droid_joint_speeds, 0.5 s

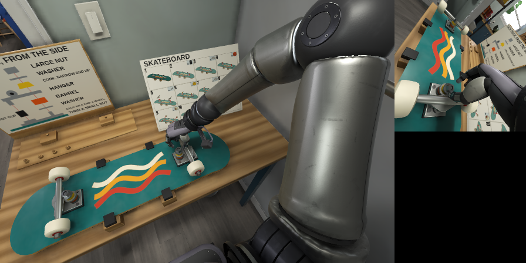R joints 148 21 3 119 47 -21 -114, 443 -114 141, 0 0 -100, 50 87 0, 15, tips 13 20 105, 13 59 106, 5 37 63, -8 34 55. Torso joints 790. Base. Head -25 52. Camera 119 -33 636, 56 -26 -79, -42 -91 0

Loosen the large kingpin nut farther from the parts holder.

[-0.13, 0.64, 0.52, 0.35, 0.22, 1.41, 0.37, 0.81, 0.000, 0.000, 0.000, 0.000, 0.000, 0.000, 0.000, 0.000, 0.000, 0.000, 0.000, 0.000, 0.001, 0.000, 0.000, 0.000, 0.00, 0.00]
